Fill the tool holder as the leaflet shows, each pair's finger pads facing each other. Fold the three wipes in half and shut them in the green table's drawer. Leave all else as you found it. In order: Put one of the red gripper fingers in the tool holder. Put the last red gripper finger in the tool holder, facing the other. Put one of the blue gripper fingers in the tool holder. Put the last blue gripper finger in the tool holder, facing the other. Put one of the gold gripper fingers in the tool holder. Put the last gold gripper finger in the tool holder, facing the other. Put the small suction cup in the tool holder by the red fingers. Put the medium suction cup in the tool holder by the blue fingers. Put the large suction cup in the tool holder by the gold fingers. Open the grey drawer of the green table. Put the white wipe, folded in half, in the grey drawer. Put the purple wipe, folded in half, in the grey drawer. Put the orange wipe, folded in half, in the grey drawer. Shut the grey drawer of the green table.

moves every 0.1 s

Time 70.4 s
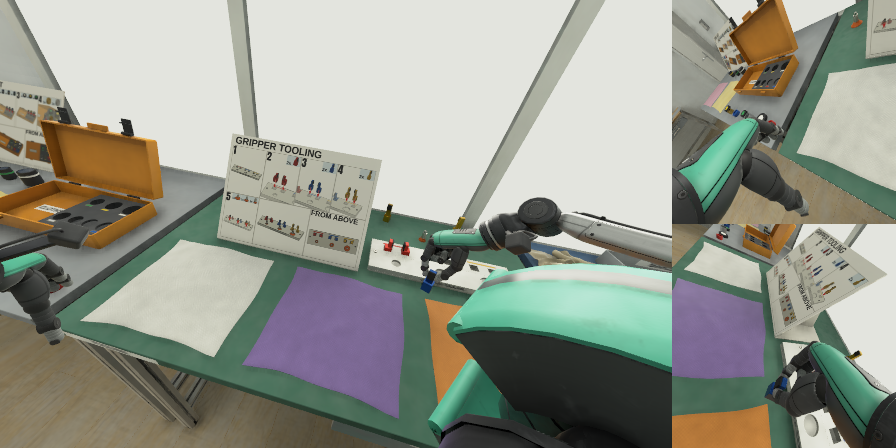C536 R564592335489599487425500566003t515534624i516559625m507545563r490541557l478541551e617525251 L398592303500600500564500423096t515512623i521394624m504394625r487393622l472396602e422595217 E460529

R516492514501516500500t502516495r500501499
R514497513502516500500
R513500511501516499500
R513500511501516499500
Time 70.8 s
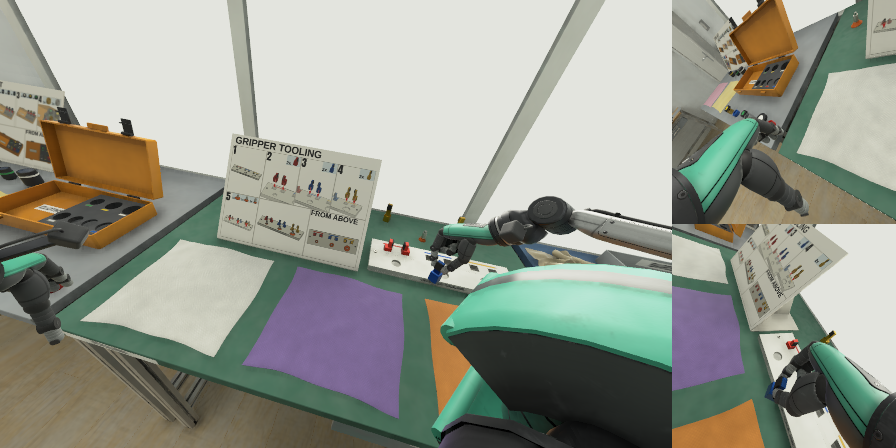C536 R570590341486599491442499582003t515533624i516559625m507545563r490542556l478541551e615521249 L398592303500600500564500423096t515512623i521394624m504394625r487393622l472396602e422595217 E460529

R513499512502515500500
R513499512502515500500
R513500512502516499500
R513500512502516499500
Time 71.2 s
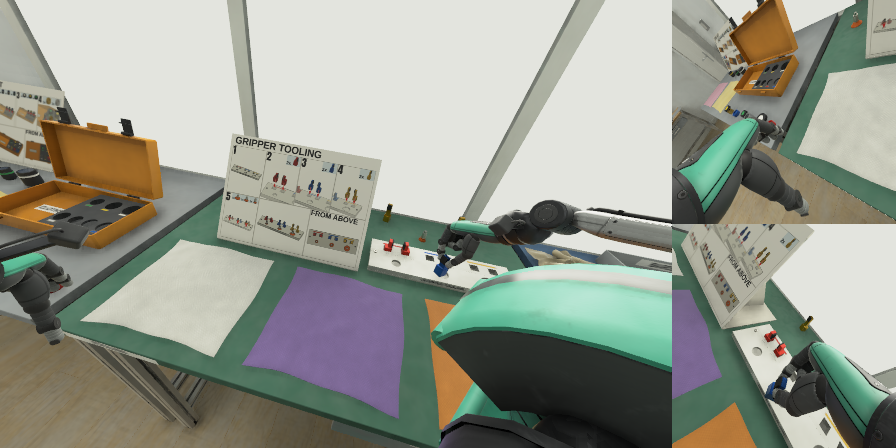C536 R576590347485599497466498594003t515533624i516559625m507545563r490542556l478541551e614515250 L398592303500600500564500423096t515512623i521394624m504394625r487393622l472396602e422595217 E460529

R513499511502516500500
R513499511501516500500
R513499512501516499500
R513499512502516499500
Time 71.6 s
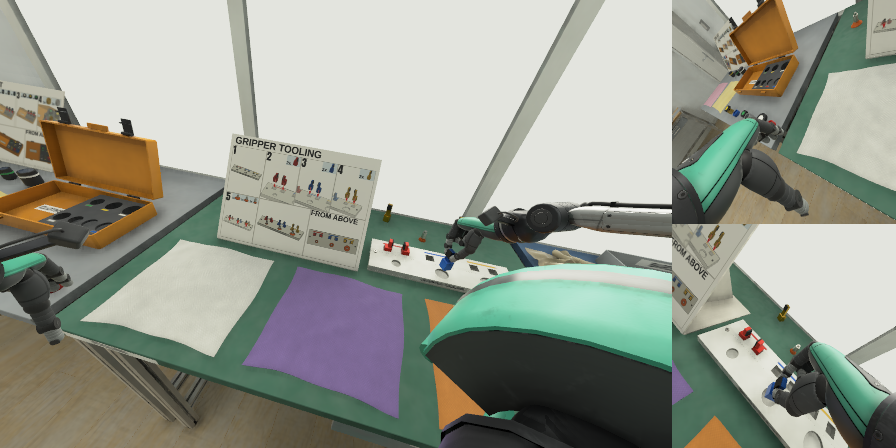C536 R582590352486599502489496599003t515533624i516559625m507545563r490542556l478541551e609504255 L398592303500600500564500423096t515512623i521394624m504394625r487393622l472396602e422595217 E460529

R513499512502516499500e477463525
R512499512502515500500e475467527
R511500511501514500500e483480520
R511500510501514500500e502504504
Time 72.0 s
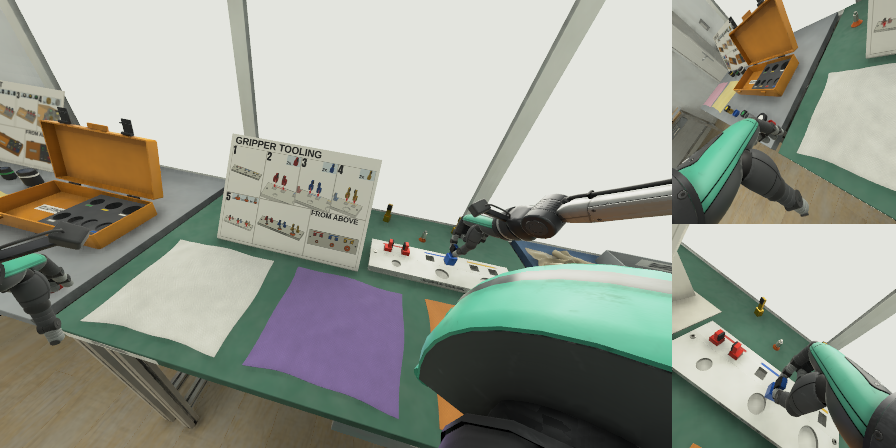C536 R587591357487599507511495599003t515533624i516559625m507545563r490542556l478541551e601492264 L398592302500600500564500423096t515512623i521394624m504394625r487393622l472396602e422595216 E460529

R513501511501514500500e517521495
R514503513502514500500e519526497
R514507513501510500500e514520504
R511510512
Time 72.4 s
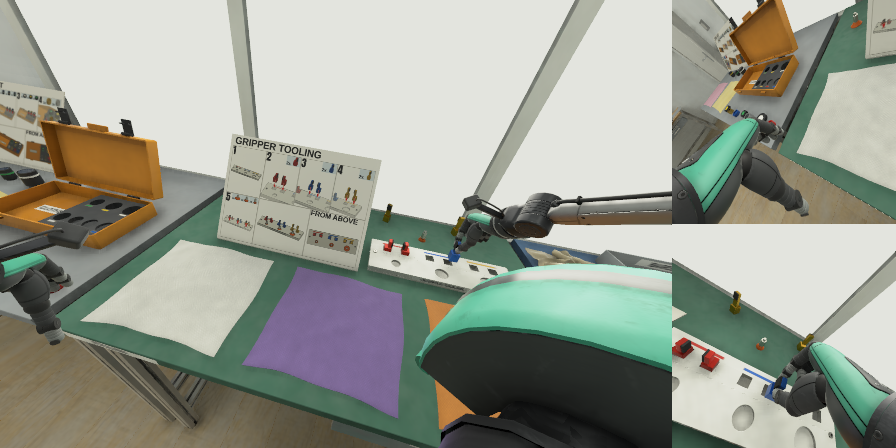C536 R592593363488599510527493596003t515533624i516559625m507545563r490542556l478541551e607500265 L398592303500600500564500423096t515512623i521394624m504394625r487393622l472396602e422595217 E460529

R507508508
hold
hold
hold
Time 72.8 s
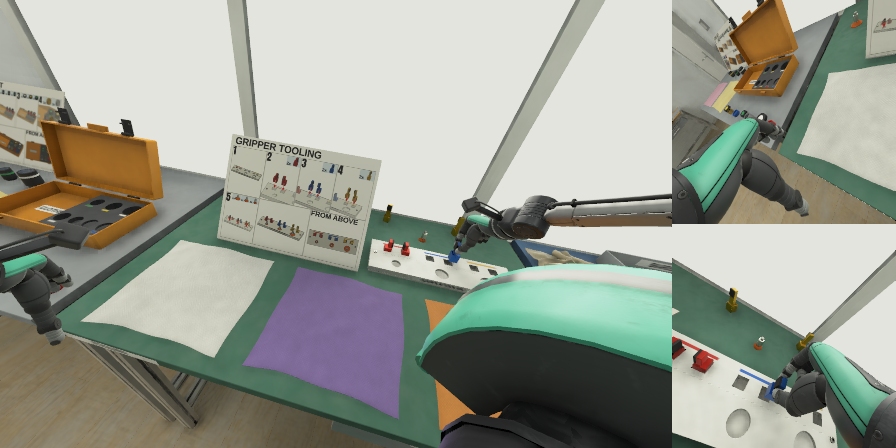C536 R594595365489599510527493596003t515533624i516559625m507545563r490542556l478541551e608502267 L398592303500600500564500423096t515512623i521394624m504394625r487393622l472396602e422595216 E460529

R500500499
hold
R499500500
R499501501
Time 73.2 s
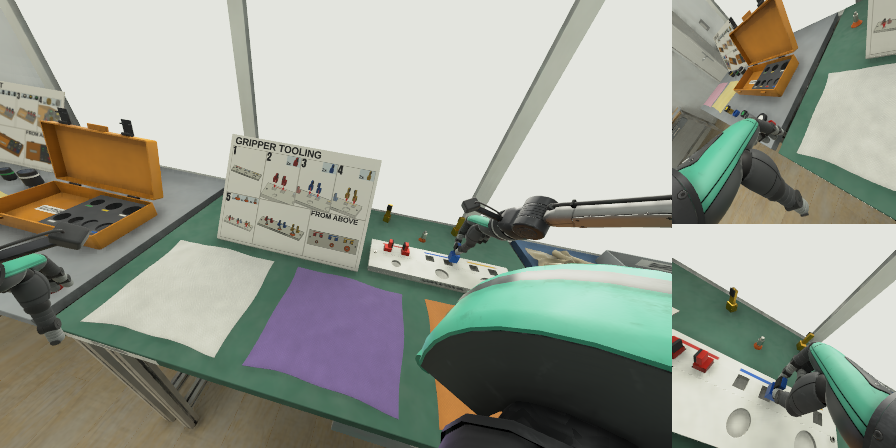C536 R594595365489599510527493596003t515533624i516559625m507545563r490542556l478541551e608502267 L398592303500600500564500423096t515512623i521394624m504394625r487393622l472396602e422595216 E460529

R498502501
R497504501500499501500
R497505501500499502500
R498505501
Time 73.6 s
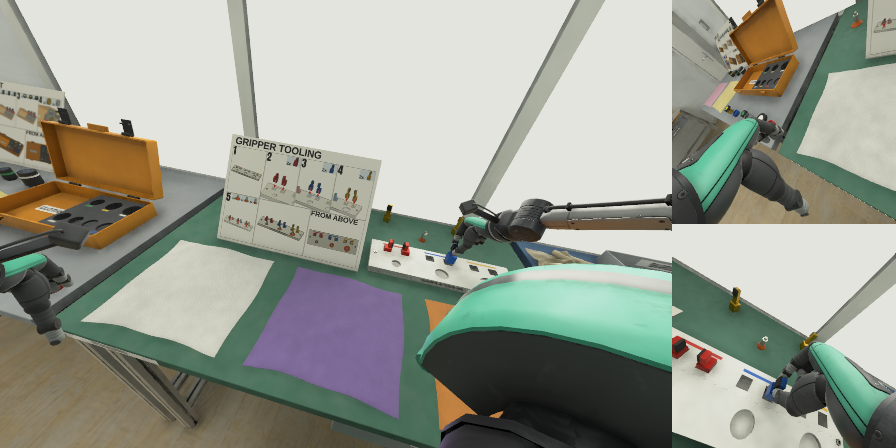C536 R593596365487599510526494596003t515533624i516559625m507545563r490542556l478541551e608504268 L398592303500600500564500423096t515512623i521394624m504394625r487393622l472396602e422595216 E460529

R499503500
R500501500
R500500500
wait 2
R500500500
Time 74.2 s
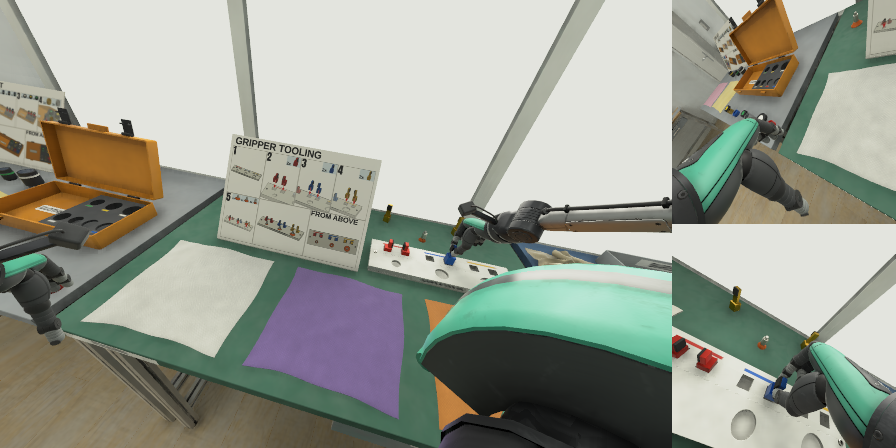C536 R592597365487599510527494596003t515533624i516559625m507545563r490542556l478541551e609505268 L398592303500600500564500423096t515512623i521394624m504394625r487393622l472396602e422595216 E460529

R500501500
R500503500
R500504500
R500504500
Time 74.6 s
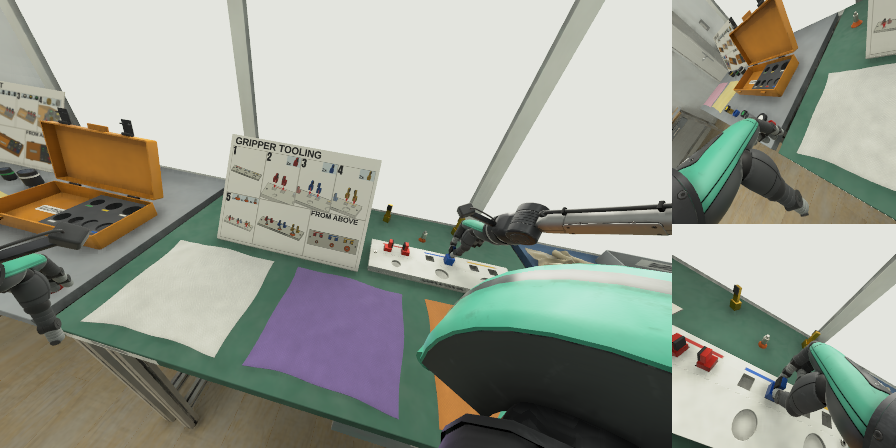C536 R592599366487599510526494596003t515533624i516559625m507545563r490542556l478541551e610506268 L398592303500600500564500423096t515512623i521394624m504394625r487393622l472396602e422595216 E460529

R501504499
R501504499
R500503500
R500502500
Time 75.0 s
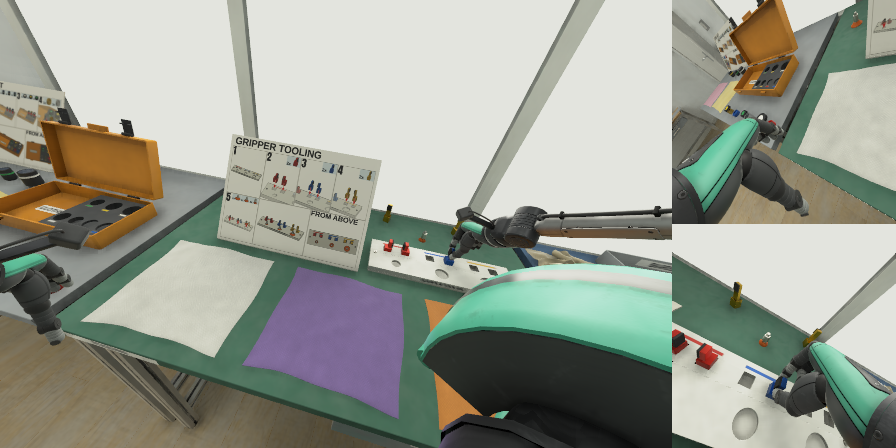C536 R592601365487599510527494596003t515533624i516559625m507545563r490542556l478541551e610507269 L398592303500600500564500423096t515512623i521394624m504394625r487393622l472396602e422595216 E460529

R500502500t503516495r500501499
hold
hold
hold
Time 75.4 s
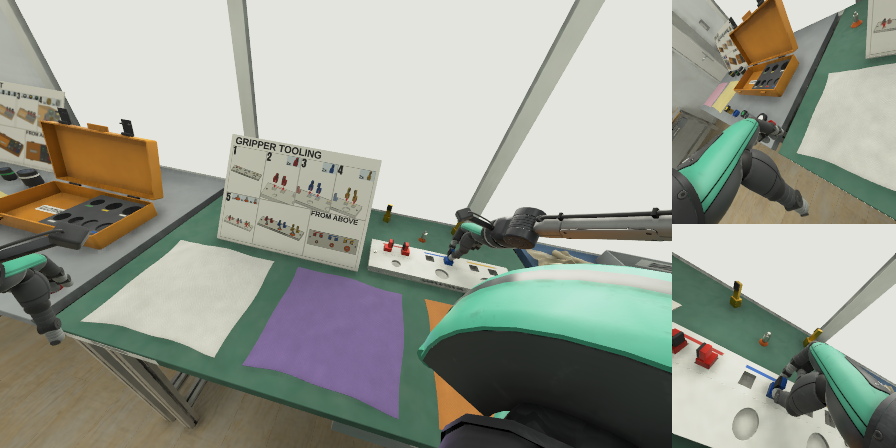C536 R592601365487599510527494596003t516533624i516559625m507545563r490543556l478541551e611508269 L398592303500600500564500423096t515512623i521394624m504394625r487393622l472396602e422595216 E460529

Rt501508497i501492497
Rt499500500i500499500
Rt500499500i500501500
Rt500499500i500502500
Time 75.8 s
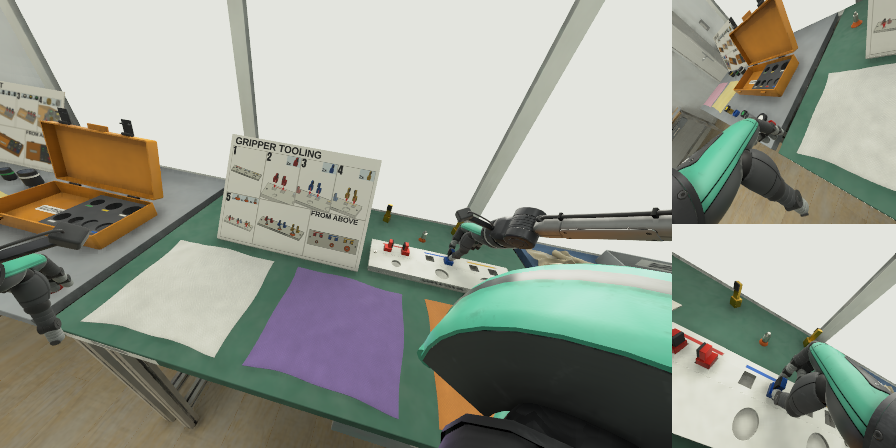C536 R592601365487599510527493596006t516532624i516560626m507545563r490543556l478541551e611508269 L398592303500600500564500423096t515512623i521394624m504394625r487393622l472396602e422595216 E460529

Rt500498500i500502500
Rt500498500i500502500
Rt500493500i500508500m500498503r500499504l500500502
Ri499507500m500498505l500499503
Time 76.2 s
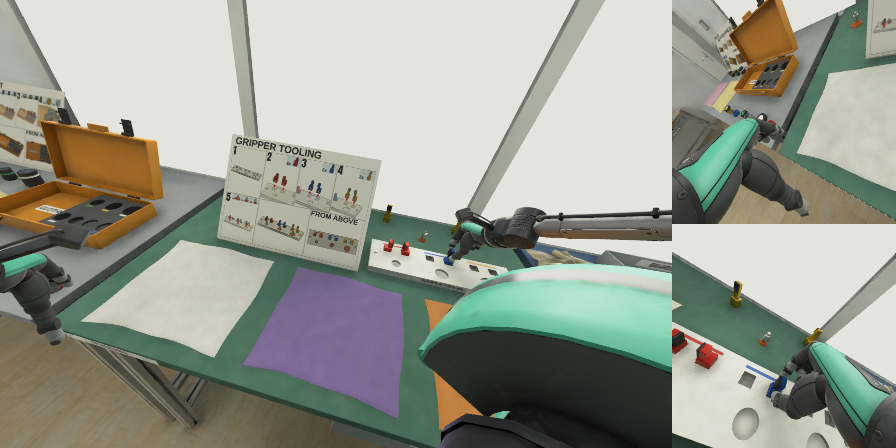C536 R592601365487599510527493596012t516527624i516566626m507544565r490542557l478541552e611508269 L398592303500600500564500423096t515512623i521394624m504394625r487393622l472396602e422595216 E460529

Rt499496500m500499507r500498507l501498506
Rm500500506r500499504
Rm499501505l500500503
Rr500500502l500500502
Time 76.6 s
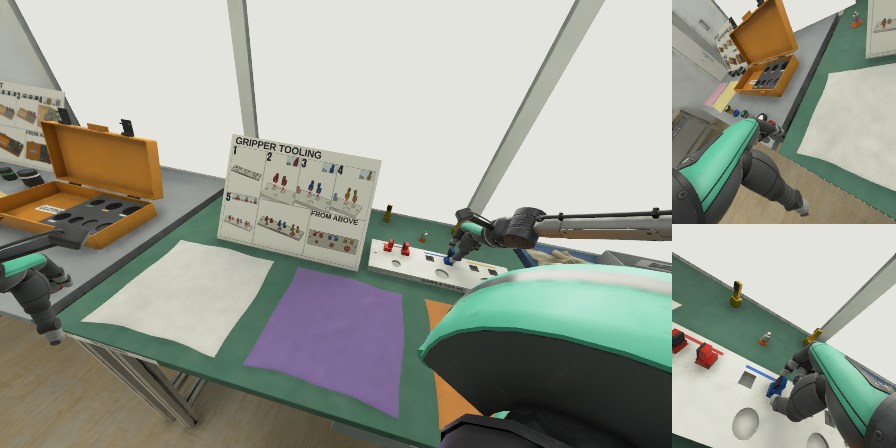C536 R592601365487599510527494596016t515525624i515569626m506543572r490541563l479540557e611508269 L398592303500600500564500423096t515512623i521394624m504394625r487393622l472396602e422595216 E460529

Rm500500502r500500502l500500502
Rm500500502
Rr500500502
Rl500499501
hold
Lm500501500
Li498500500m500515500r500508501l500501501
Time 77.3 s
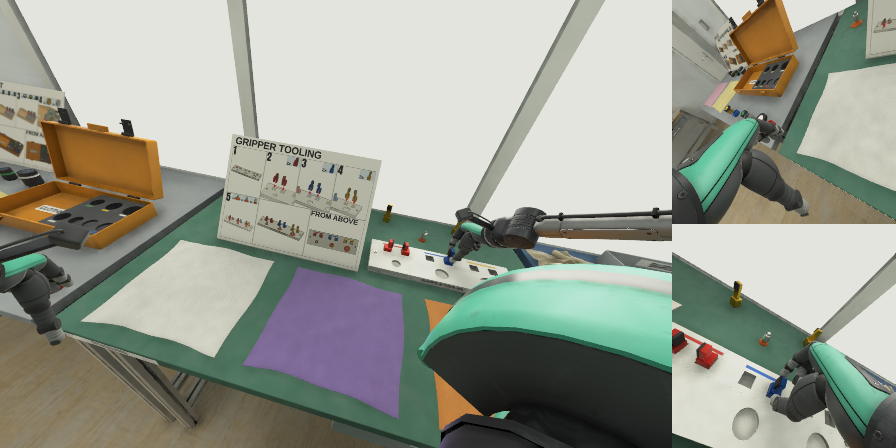C536 R592601365487599510527493596016t515525624i515569626m506543574r490541566l478539560e611508269 L398592303500600500564500423096t515512623i521394624m504395625r487393622l472396602e422595216 E460529

Li496500500m500547485r500538496l502520507
Li495500500m501555465r502563471l505552498
Lm502542453r502554450l507563471
Li498500500m502518464r502527451l505542452
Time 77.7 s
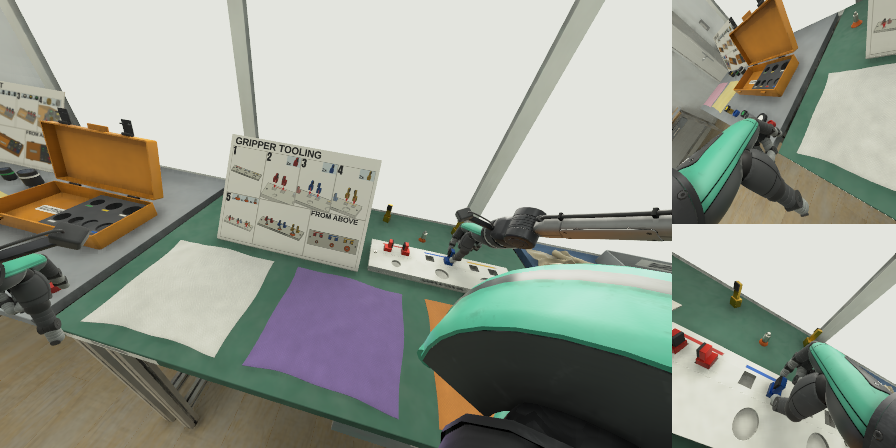C536 R592601365487599510527494596016t515525624i515569626m506543574r490541566l478539560e611508269 L398592303500600500564500423073t515512623i516396624m505454585r489459584l478457589e422595216 E460529

Lr501505472
Lm501502494l501500484
Ll501500498
R500499499 L498497496t500495501i500505501m500500499r500500499l500500497
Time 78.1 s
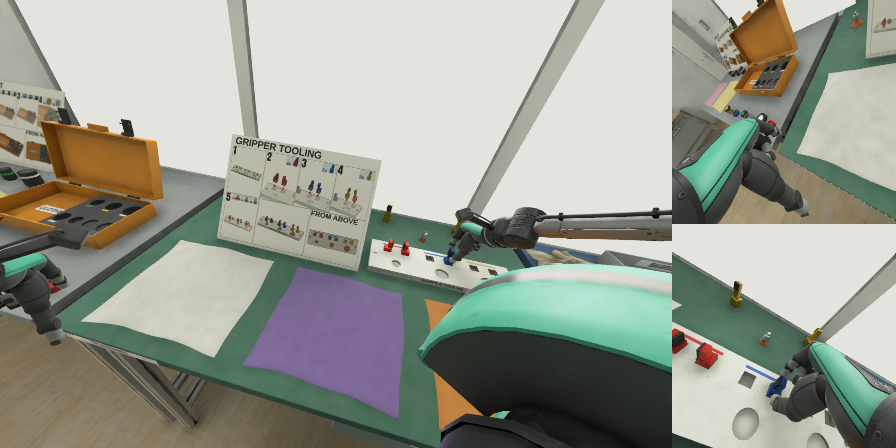C536 R592601365487599510527494596016t515525624i515569626m506543574r490541566l478539560e611508269 L398592303500600500564500423072t515512623i516395624m506457575r490460567l479462562e422595216 E460529

R500497499 L495491490t500489501i500511501e487495492
R500493500 L491485482t500488501i500511501e481493488
R499490500 L486478474t500487500i500512500e483493487
R499489500 L484474470t500488500i500513500
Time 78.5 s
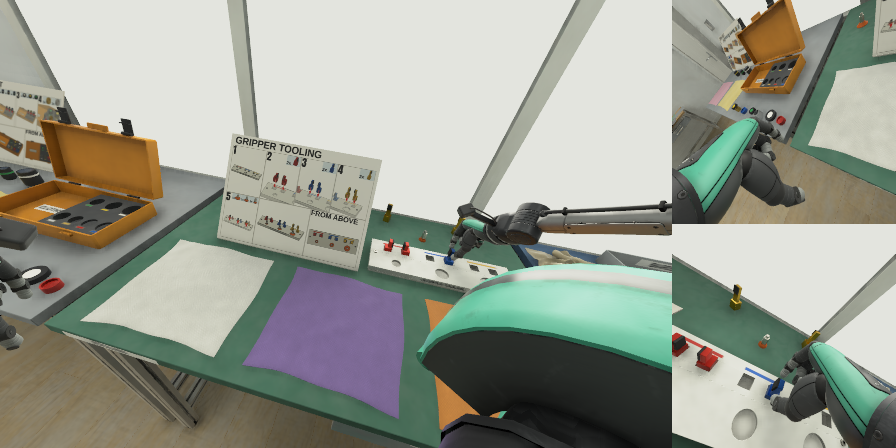C536 R592598365487599510527494596016t515525624i515569626m506543574r490541566l478539560e610506268 L394584294500600501564501423049t515497624i516410625m506456574r490460566l478461559e416593212 E460529

R500489500 L483473468t499487500i499513500
R500490500 L484476467t500486500i500513500
R500490500 L486479466t500488500i500505500
R500489500 L487485463499498500500t500497500i500505500
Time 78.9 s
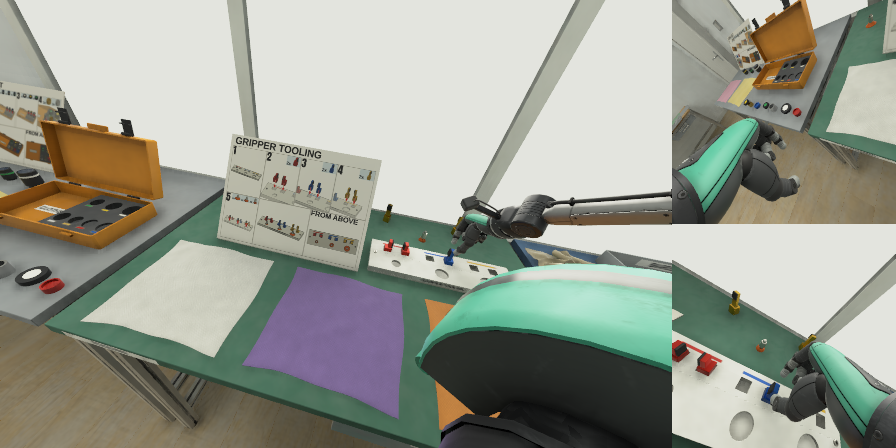C536 R592594365487599510527494596016t515525624i515569626m506543574r490541566l478539560e607502267 L387575279500600501564501423027t515482624i515423625m506456574r490460566l478461559e411591207 E460529

R500489500 L489492460499497500500t500499500i500504500e486497468
R500489499 L490496458500497500500t500498500e481491453
R500489498500499499500 L490497456500497499500t501490499i501510499m500500499r500500499e481486445
R501490497499499499500 L490496456500497499500t500499500i500501500m500500501e485482442
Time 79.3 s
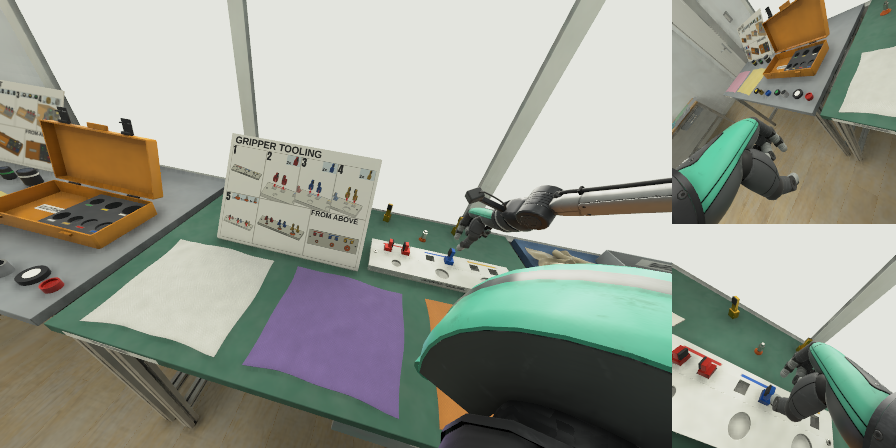C536 R593589365488599510526494596016t515525624i515569626m506543574r490541566l478539560e605497267 L383573261499600501568501426019t515477624i516430625m506456574r490460566l478461559e405588188 E460529

R502491495498499498500 L491497457499497499500t500494499i500506499m500500499e491479441
R502492494498499498500 L491497457499497500500t499503500i499496500m500500501e497477440
R502492494499498498500e498496492 L491496457500498500500t500502500e503477442
R502492494499498498500e501501490 L492496457500498499500e510484451
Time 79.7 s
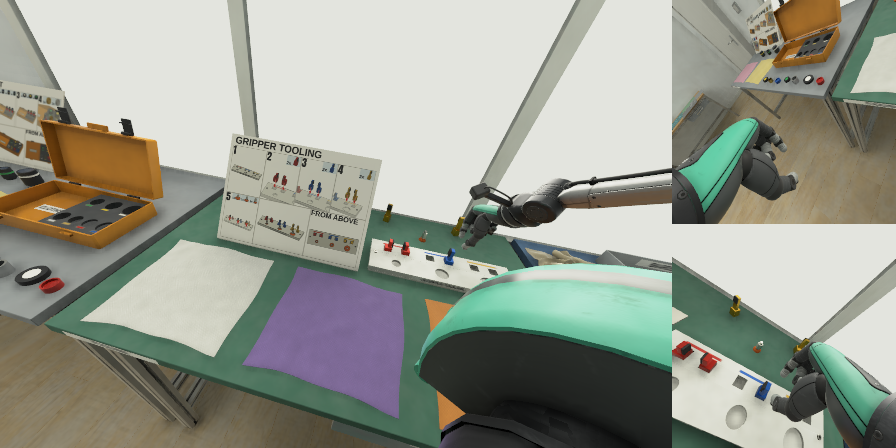C536 R593586362490599507523495597016t515525624i515569626m506543574r490541566l478539560e602493265 L379571242500600501570501429022t515479624i515428625m506456574r490460566l478461559e404579163 E460529

R502491494498498497500e502502489 L492496458500497499500i500498501e516493462
R501492495498498497500e504504489 L491496458499497500500e519503473
R501493495498498498500e507509487 L490497457499497500500e521507479
R502492494498499498500e510514485 L490497457499497500500e521506481
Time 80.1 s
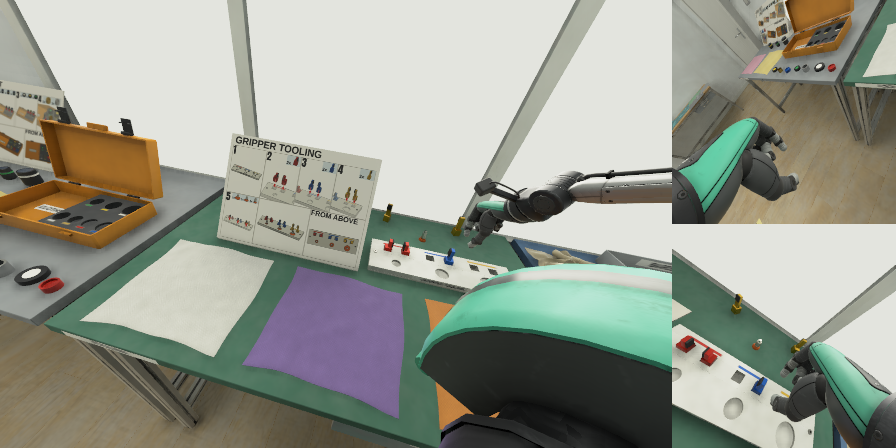C536 R594582360494600504520497598016t515525624i515569626m506543574r490541566l478539560e604495260 L375570224500600501573501432023t515480624i515426626m506456575r490460566l478461559e412579149 E460529

R502492494498499498500e512518484 L491497457499497499500e521503480
R502492494499498498500e513520485 L491497456499497499500e521501480
R502492494498498498500e512520487 L490498456499497500500e521501482
R502492494498498497500e510520488 L490498457499497500500e521499482
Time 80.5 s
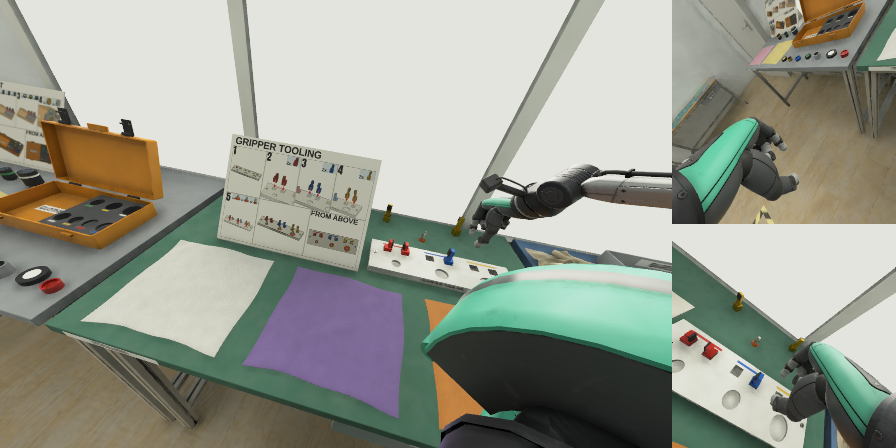C536 R595579357497600502518499598016t515525624i515569626m506543574r490541566l478539560e609504253 L371569206500600501576501435023t515480624i515426626m506456575r490460566l478461559e421580141 E460529

R501492495498498497500e509520490 L491498457499497499500e520496482
R501493495e507517492 L492497462499497500500e517496485
R501495496499499499500e504512494 L493497470e511499492
R501497497e502507497 L496499481500498500500e506501497
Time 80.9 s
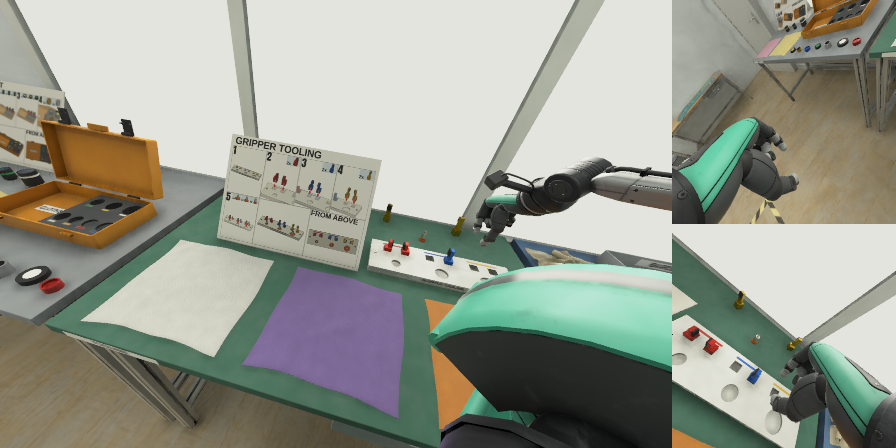C536 R596576355500600500516500599016t515525624i515569626m506543574r490541566l478539560e612511250 L368567191500600500578501438023t515480624i515426626m506456575r490460566l478461559e428579136 E460529

Re501503499 L498500492
hold
hold
hold
B500501499
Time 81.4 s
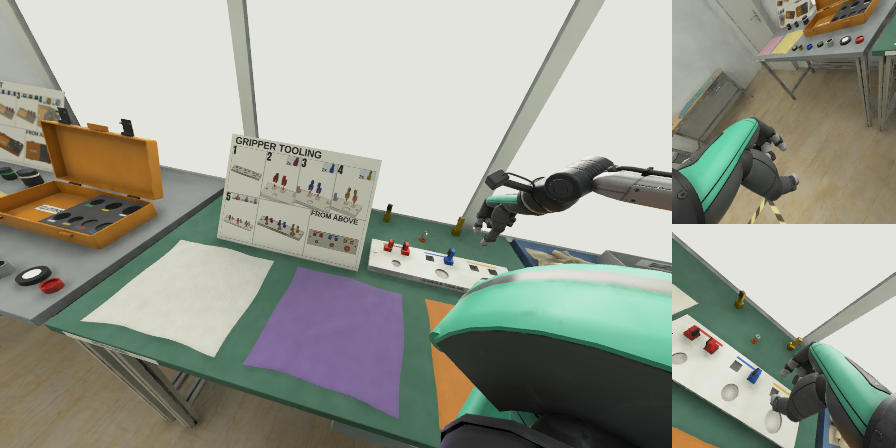C536 R596576355500600500516500599016t515525624i515569626m506543574r490541566l478539560e612512249 L368568190500600500579500438023t515480624i515426626m506456575r490460566l478461559e429580135 E460529

B500502494
B500505487
B501508481
B501511475
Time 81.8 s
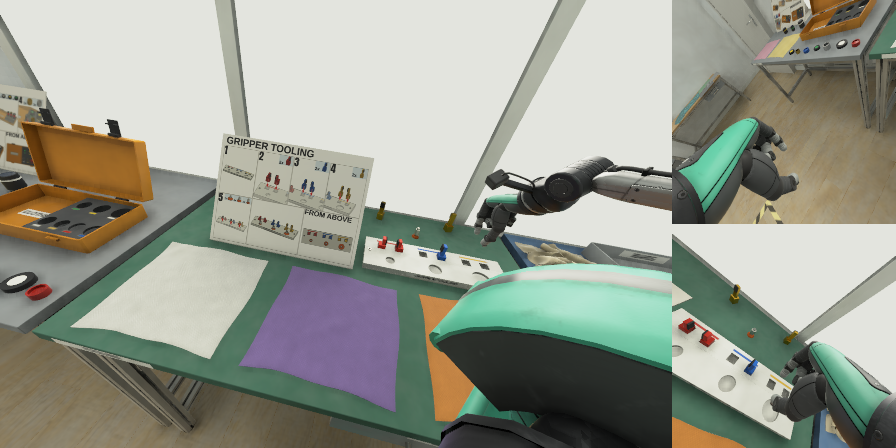C536 R596576355500600500516500599016t515525624i515569626m506543574r490541566l478539560e612512250 L368567190500600500579500438023t515480624i515426626m506456575r490460566l478461559e430580135 E460529

B501513468
B501515461
B501518455
B501520450
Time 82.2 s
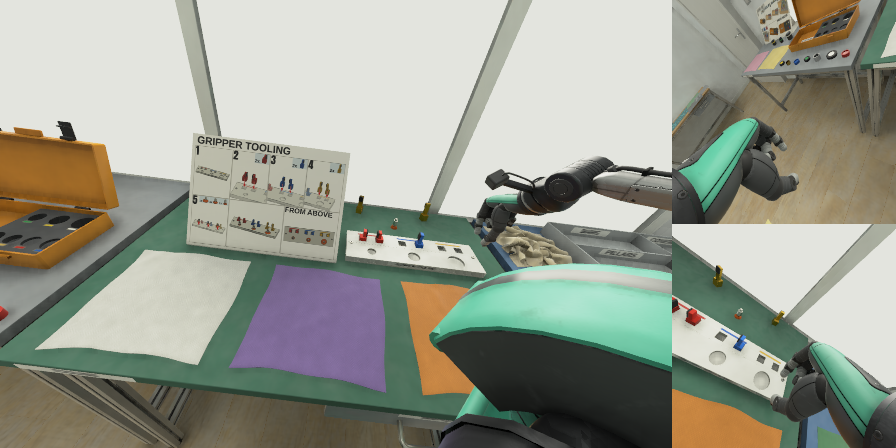C536 R596576355500600500516500599016t515525624i515569626m506543574r490541566l478539560e612512249 L368567190500600500579500438023t515480624i515426626m506456575r490460566l478461559e429580135 E460529

B502522445
B503525439
B503527434
B502528431
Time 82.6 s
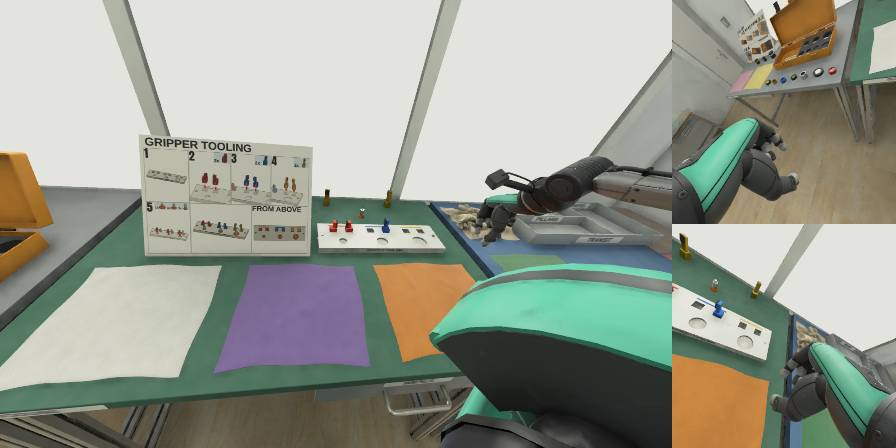C536 R596576355500600500516500599016t515525624i515569626m506543574r490541566l478539560e613512253 L368568190500600500579500438023t515480624i515426626m506456575r490460566l478461559e432580134 E460529

B503529427
B503531423
B503532421
B504533419
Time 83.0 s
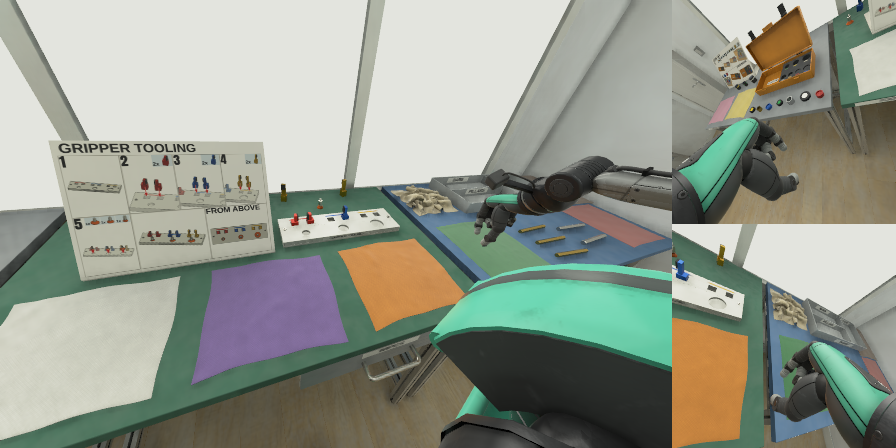C536 R596576355500600500516500599016t515525624i515569626m506543574r490541566l478539560e612512249 L368567190500600500579500438023t515480624i515426626m506456575r490460566l478461559e429580135 E460529

B504534416
B504534415
B504534415
B504535414
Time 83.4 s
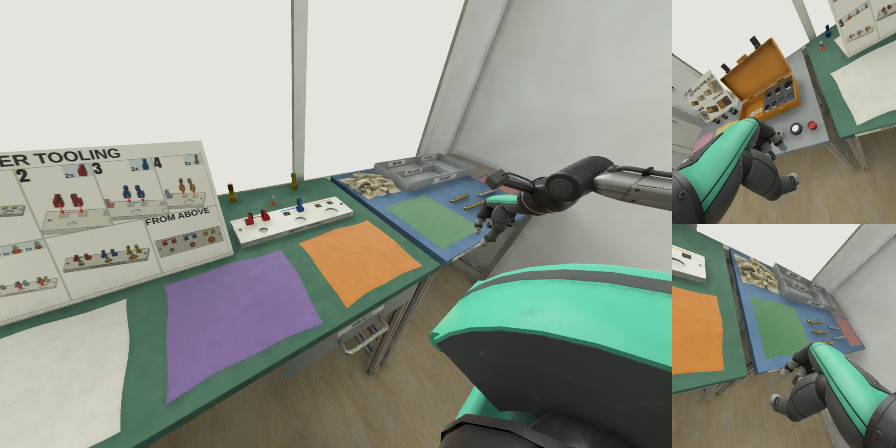C536 R596576355500600500516500599016t515525624i515569626m506543574r490541566l478539560e612512254 L368568190500600500579500438023t515480624i515426626m506456575r490460566l478461559e433580134 E460529

B504535414
B504534415
B504533417
B503532419
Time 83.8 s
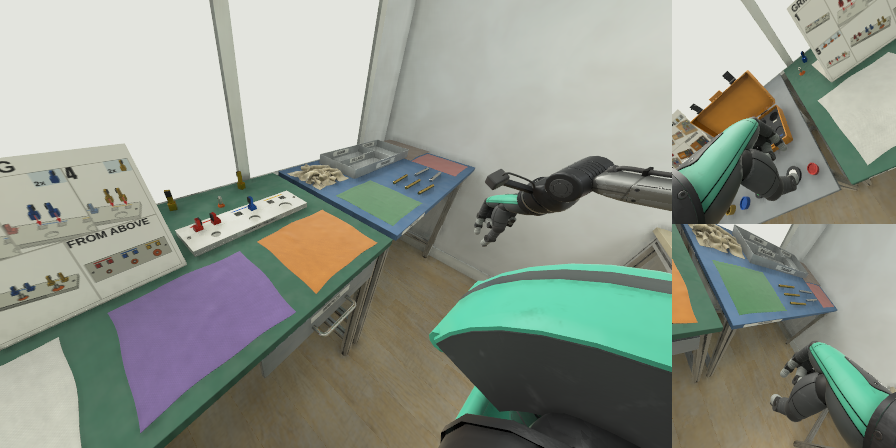C536 R596576355500600500516500599016t515525624i515569626m506543574r490541566l478539560e613512254 L368568190500600500579500438023t515480624i515426626m506456575r490460566l478461559e433580134 E460529

B503532422
B503531424
B503529427
B503527432
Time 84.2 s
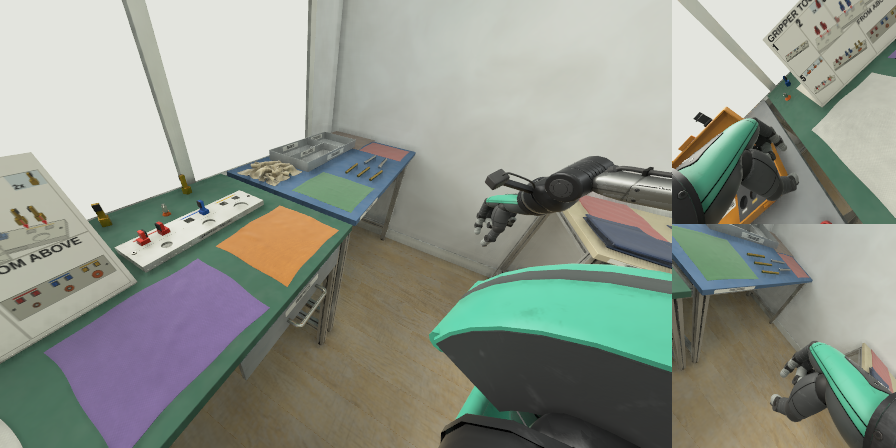C536 R596576355500600500516500599016t515525624i515569626m506543574r490541566l478539560e613512250 L368568190500600500579500438023t515480624i515426626m506456575r490460566l478461559e429580136 E460529

B503526436
B502524440
B502522446
B501520452
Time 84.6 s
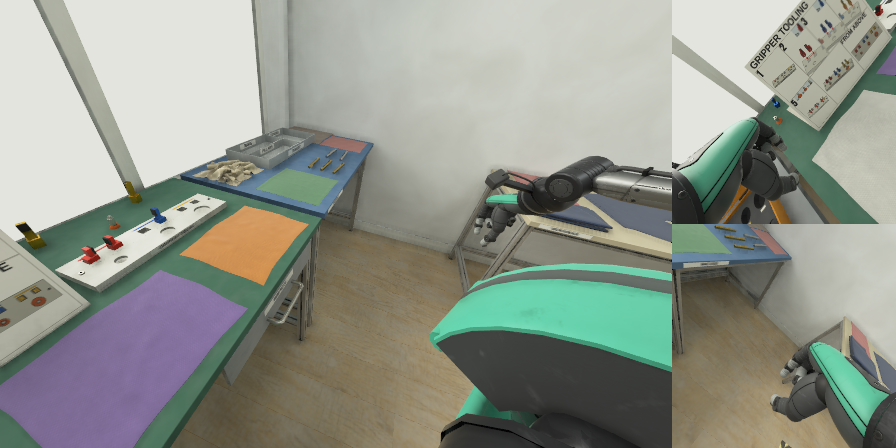C536 R596576355500600500516500599016t515525624i515569626m506543574r490541566l478539560e613512252 L368568190500600500579500439023t515480624i515426626m506456575r490460566l478461559e431580135 E460529

B501518457
B501515462
B501512469
B501510476
